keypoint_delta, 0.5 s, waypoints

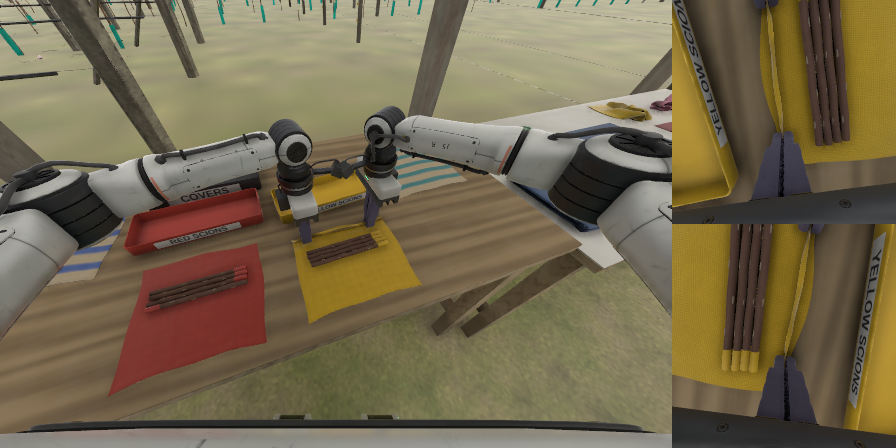R 90 452 407, 0 100 0, -33 -1 94, 2. L -77 452 353, 0 100 1, 34 1 -94, 2. Base. Head 0 49. Camera 465, 0 75 66, 100 0 0

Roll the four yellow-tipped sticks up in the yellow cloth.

R512482470486501538483491545 L511482470483499545486492536 B500500500 E500500
